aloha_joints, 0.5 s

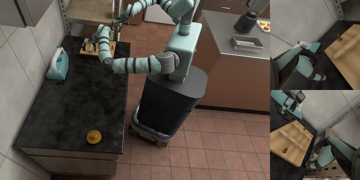R joints 94 60 -79 111 81 -77 90, 555 -116 163, 3 0 -100, 98 21 3, 41, tips 13 13 104, 18 66 105, 4 66 105. L joints 76 38 -56 85 72 -110 116, 634 130 109, 3 -1 -100, -91 -42 -2, 60, tips 13 -4 105, 18 -77 106, 3 -76 106. Torso joints 209. Base. Camera 39 936 935, 15 -60 -79, -91 -39 12
[1.328, 0.660, -0.977, 1.486, 1.252, -1.918, 2.032, 0.74, 0.013, -0.004, 0.105, 0.018, -0.077, 0.106, 0.003, -0.076, 0.106, 1.646, 1.052, -1.376, 1.933, 1.407, -1.343, 1.575, 0.51, 0.013, 0.013, 0.104, 0.018, 0.066, 0.105, 0.004, 0.066, 0.105, 0.209, 0.000, 0.000, 0.000]

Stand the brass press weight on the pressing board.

[1.139, 1.059, -0.925, 1.926, 1.408, -2.033, 2.268, 1.00, 0.013, 0.010, 0.104, 0.018, -0.088, 0.105, 0.003, -0.089, 0.105, 1.747, 1.211, -1.381, 2.146, 1.558, -1.495, 1.785, 0.52, 0.013, 0.012, 0.105, 0.017, 0.066, 0.105, 0.004, 0.067, 0.105, 0.209, 0.000, 0.000, 0.000]
